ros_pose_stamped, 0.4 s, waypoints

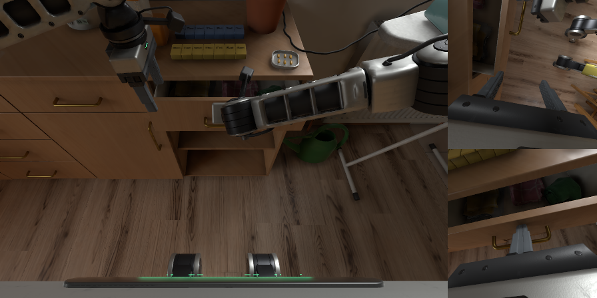R 521 -29 756, 72 0 -69, 1 -100 0, 0. L 469 152 871, 1 -9 -100, -100 -1 -1, 76. Base. Head 0 57. Camera 110 0 1197, 54 0 -84, 0 -100 0
right_pose: {position: {x: 0.5208, y: -0.0288, z: 0.7558}, orientation: {x: -0.920, y: -0.006, z: -0.392, w: 0.000}}
right_gripper: {position: 0.0000}
left_pose: {position: {x: 0.4688, y: 0.1518, z: 0.8706}, orientation: {x: 0.710, y: -0.703, z: 0.033, w: 0.028}}
left_gripper: {position: 0.0757}
base: {forward: 0.0000, left: 0.0000, turn_left: 0.000}
head: {pan: -0.001, tilt: 0.999}

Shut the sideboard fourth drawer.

right_pose: {position: {x: 0.5528, y: -0.0288, z: 0.7554}, orientation: {x: -0.911, y: -0.006, z: -0.413, w: 0.002}}
right_gripper: {position: 0.0002}
head: {pan: -0.001, tilt: 0.998}
